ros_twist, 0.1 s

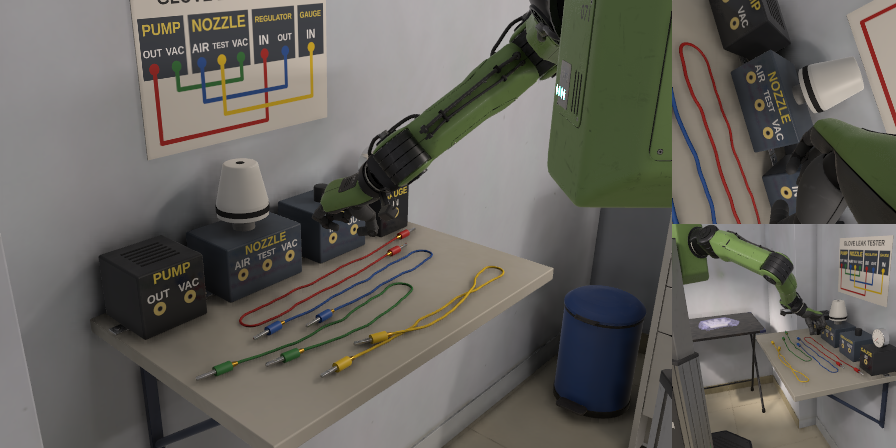R 330 -523 99, -11 -49 -86, 95 -30 5, 19, tips 17 22 107, 17 69 108, 6 43 74, -10 40 66. Base. Camera 314 613 570, 3 -93 -37, -100 -3 -1

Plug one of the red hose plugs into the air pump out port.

twist: {linear: {x: -0.122, y: -0.206, z: -0.070}, angular: {x: -0.30, y: 0.31, z: -0.57}}
gripper: {position: 0.018}
thumb: {thumb_x: -0.004, thumb_y: -0.015, thumb_z: 0.001}
index: {index_x: -0.002, index_y: -0.010, index_z: 0.001}
middle: {middle_x: 0.000, middle_y: 0.000, middle_z: 0.000}
ring: {ring_x: 0.000, ring_y: 0.000, ring_z: 0.000}
cmd_vel: {linear: {x: 0.000, y: 0.000}, angular: {z: 0.00}}
